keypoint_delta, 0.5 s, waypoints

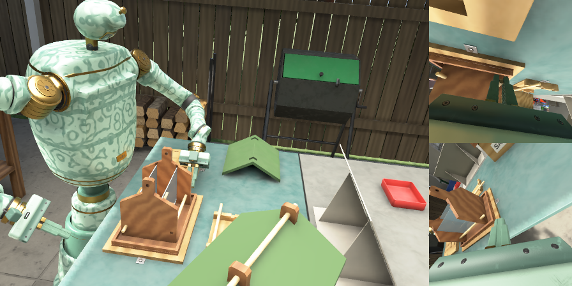R -354 649 747, 84 54 8, -27 54 -80, 0. L -43 703 1111, -10 68 -73, 99 -1 -15, 8. Base. Camera 1608, 3 43 90, 100 -6 0

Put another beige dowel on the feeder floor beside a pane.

R500500500 L500500493491501501507500499 B500500500
